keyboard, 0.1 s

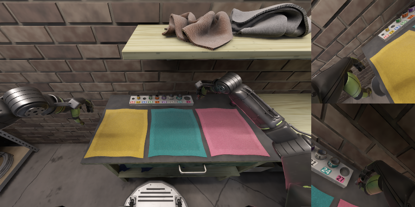R 266 404 472, 0 99 16, 1 -16 99, 7, tips 15 36 124, 24 61 126, 6 56 125, -10 43 56, -22 42 51. L -329 390 304, -1 100 0, 0 0 -100, 60, tips 15 -9 124, 24 -84 125, 6 -84 125, -10 -40 66, -22 -39 60. Base. Head 0 45. Camera 1278, 0 71 71, 100 0 0

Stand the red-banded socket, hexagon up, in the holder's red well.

R> a12 s3 x7
